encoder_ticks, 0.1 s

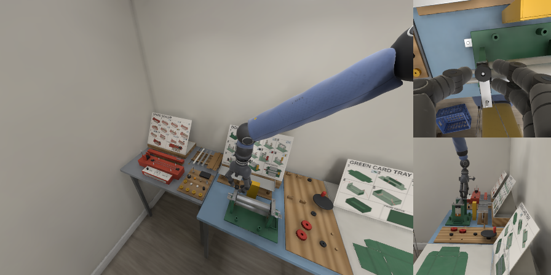R joints 116 2 -132 110 -44 13 -68, 649 85 175, 0 0 -100, -16 -99 0, 28, tips 0 -26 176, 15 24 178, -15 25 178. Torso joints 793. Base. Camera 138 34 827, 75 35 -56, 42 -91 0
3373,2073,541,3295,1552,2193,1269,28,0,-26,176,15,24,178,-15,25,178,793,0,0,2048

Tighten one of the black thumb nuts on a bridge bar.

3397,2050,506,3298,1600,2205,1001,29,0,-26,176,15,24,178,-15,26,178,794,0,0,2048
